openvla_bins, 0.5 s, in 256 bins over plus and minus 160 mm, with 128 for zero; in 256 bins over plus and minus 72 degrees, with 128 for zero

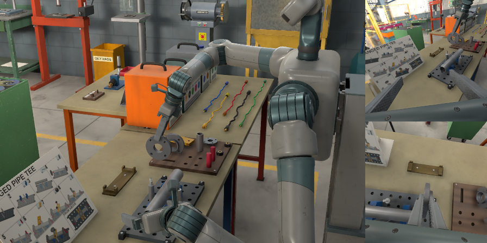R -96 61 1849, -34 81 47, 32 -37 87, 14. L -97 252 1287, -41 7 91, 89 -19 42, 128. Base. Camera 986, -1 -92 -38

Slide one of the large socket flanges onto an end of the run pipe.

119 151 36 128 128 128 0 128 128 128 128 128 128 255 128 128 128
